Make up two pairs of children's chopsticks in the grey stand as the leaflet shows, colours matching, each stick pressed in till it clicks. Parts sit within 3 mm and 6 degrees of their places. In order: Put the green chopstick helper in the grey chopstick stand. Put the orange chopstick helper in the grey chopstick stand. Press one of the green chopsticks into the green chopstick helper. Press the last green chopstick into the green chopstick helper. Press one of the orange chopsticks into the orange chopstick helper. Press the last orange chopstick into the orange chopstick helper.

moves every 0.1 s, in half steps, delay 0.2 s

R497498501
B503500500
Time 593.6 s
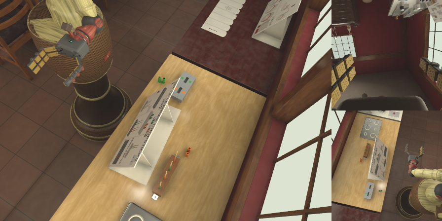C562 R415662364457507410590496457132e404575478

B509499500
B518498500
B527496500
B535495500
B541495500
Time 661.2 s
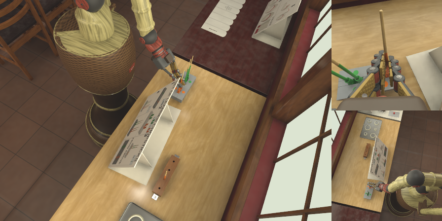C562 R539731412559566454437502422004e469584452

R496510500
R496500500
R494492500
R496490500
hold
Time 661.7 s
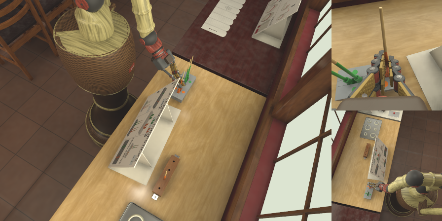C562 R539732412560566454437502422005e470585452

hold
hold
hold
R498502499
R499504497500500500510
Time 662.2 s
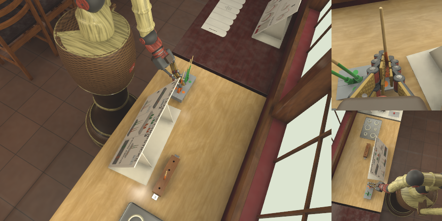C562 R539731412559566454437502422005e469584452

R499504497500500500505
R498500499
hold
hold
hold
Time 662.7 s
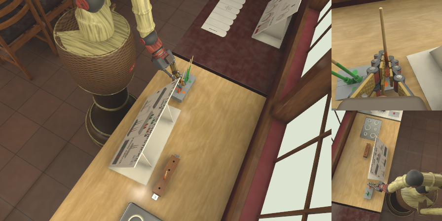C562 R539732412559566454437502422005e470585452

hold
hold
hold
hold
R496496499
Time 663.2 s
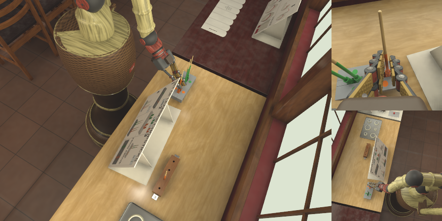C562 R539732412559566454437502422011e470585452

hold
hold
R498496499
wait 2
R480492514
R460486527
R443474538501504498500
R435464535501508498513
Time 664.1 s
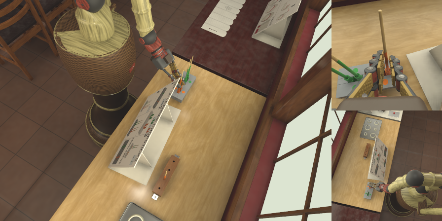C562 R537731413559566454437502422011e470585452

R436440521500514500500
R441418497500520500500
R455402472498526499500
R464398454498530499500
R475398441497534501500
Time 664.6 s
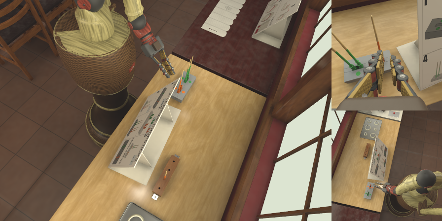C562 R522717418555566448429503429017e458573458

R483400432497536501500
R493404424497538501500
R499408418498540499500
R504418412497542501500
R511426406497542501500
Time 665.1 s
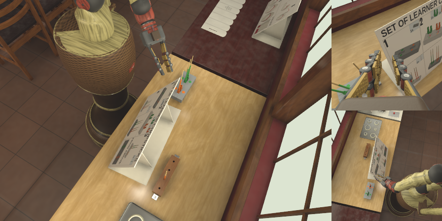C562 R518693403537565434412502452024e446556460

R517438399497542501500
R522450393496542500500
R524470387496542500500
R529490387496540500500
R528512389496540500500
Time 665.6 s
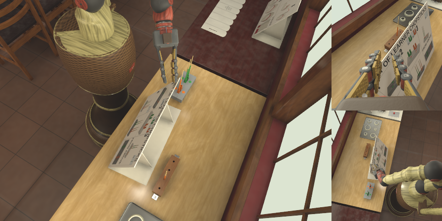C562 R522678379512564424401501485024e453549455

R526530392496538500500
R522546397497538501500
R519558405497536501500
R515570411496532499500
R510576414496528499500
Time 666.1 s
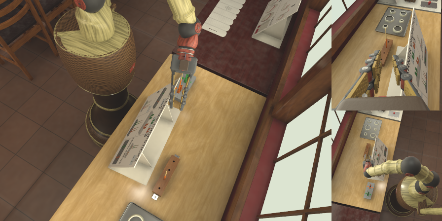C562 R528685352485563424402499519024e478557439

R504580418498526499500
R500582421498524499500
R496586421498516499500
R491586422
R484586423498500499500
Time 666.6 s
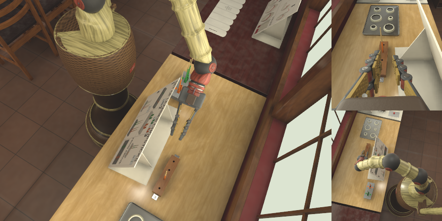C562 R530705331467562429409499542024e498576420

R479584426
R478576429
R479564436
R483546450
R483532466
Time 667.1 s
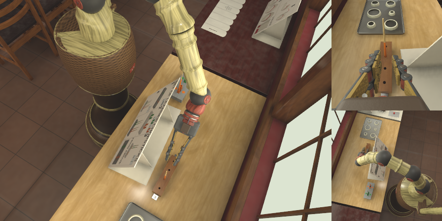C562 R526726313465562430410499544024e504595403

R491514484
hold
R499496502
hold
hold
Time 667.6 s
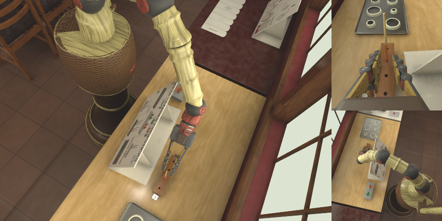C562 R523732306466562429410499543024e504602397

hold
hold
R499496504
hold
hold
R499496504
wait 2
R493506491498500499500
R489516479
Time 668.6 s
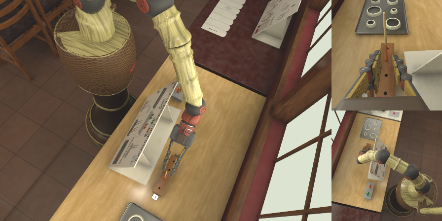C562 R523733307466562429410500543024e504602397

R484524470497500501500
R486520469498500499491
R487516478
R491508486498500499476
R495502496
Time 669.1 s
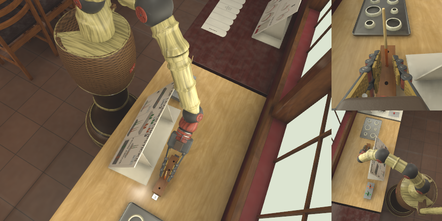C562 R521738300466561429410500543024e503607393

R498498499
hold
R497498501
hold
hold
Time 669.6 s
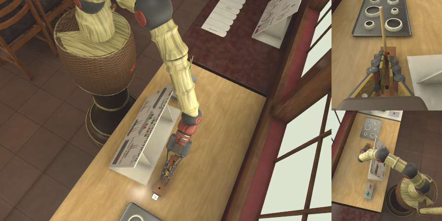C562 R520739299466561428410500543005e503609392

R497474503
R499452504
R499428504
R499422508
R503410525500498500500
R511402543502494501500
